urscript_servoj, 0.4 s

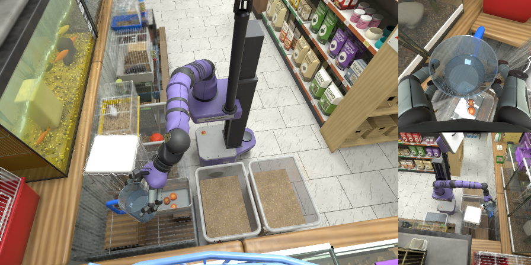R joints -60 52 41 41 108 -67 -25, 389 707 1096, 62 39 -67, 49 -87 -5, 88, tips 19 -54 146, 18 51 147, -18 48 147, -18 -51 147. Torso joints 457. Camera 203 967 1828, -6 -56 -83, -99 13 -2
servoj([-1.0536, 0.9117, 0.7213, 0.7197, 1.8868, -1.1731, -0.4332])
rq_move(76)
set_thumb([0.019, -0.054, 0.146])
set_index([0.018, 0.051, 0.147])
set_middle([-0.018, 0.048, 0.147])
set_ring([-0.018, -0.051, 0.147])
set_torso([0.457])

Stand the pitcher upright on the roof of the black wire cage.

servoj([-1.0516, 1.0408, 0.6931, 0.5482, 1.8406, -1.1320, -0.5361])
rq_move(107)
set_thumb([0.019, -0.028, 0.145])
set_index([0.018, 0.009, 0.139])
set_middle([-0.018, 0.007, 0.138])
set_ring([-0.018, -0.011, 0.140])
